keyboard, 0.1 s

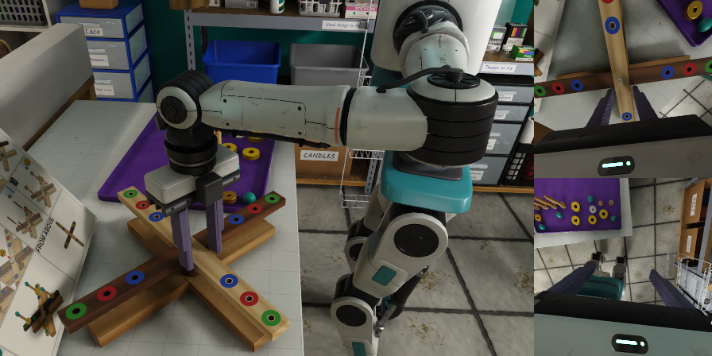R 162 221 1121, 0 100 0, 30 0 96, 128. L -89 485 486, 1 100 -2, 72 1 70, 44. Base. Camera 568, 2 57 82, 100 -3 0

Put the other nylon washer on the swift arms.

L> d4 r11 w7
